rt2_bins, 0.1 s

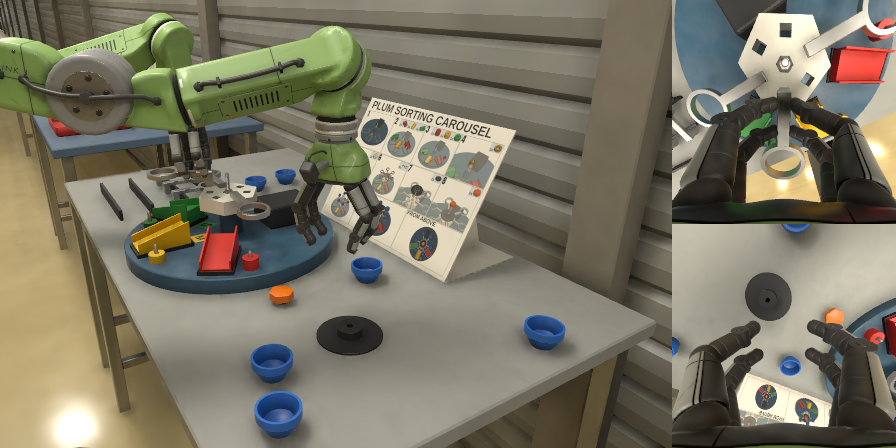R 560 -378 154, 0 0 -100, -53 85 0, 51, tips 19 -33 147, 18 34 147, -18 34 146, -18 -34 147. L 481 30 164, 9 -6 -99, -51 -86 0, 9, tips 18 12 145, 18 -13 145, -18 -13 145, -18 12 145. Base. Camera 159 -1019 489, 49 78 -39, 85 -53 0

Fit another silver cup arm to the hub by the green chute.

0 128 128 128 128 128 128 152 128 128 128 128 128 128 128 128 128 128 128 128 128 128 126 128 128 128 255 128 128 128 128 128 128 128 128 128 128 128 128 128 128 128
